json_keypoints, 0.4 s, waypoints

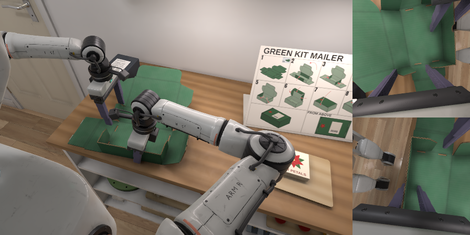R 390 -43 17, -2 21 -98, 100 8 0, 39. L 503 103 72, 3 0 -100, -100 -7 -3, 98. Base. Camera 57 -288 647, 63 21 -75, 31 -95 0
{"right": {"points": [392.0, -67.4, 134.1, 360.4, -44.8, 16.7, 419.6, -40.3, 16.7]}, "left": {"points": [499.3, 102.8, 192.3, 444.0, 99.1, 70.6, 561.4, 107.0, 74.0]}, "base": [0.0, 0.0, 0.000]}

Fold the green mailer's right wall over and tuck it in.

{"right": {"points": [394.9, -67.6, 122.9, 360.9, -45.1, 6.1, 420.7, -40.6, 5.0]}, "left": {"points": [456.8, 99.1, 199.0, 398.8, 95.4, 78.9, 514.9, 102.9, 79.0]}, "base": [-0.1, 0.0, 0.000]}
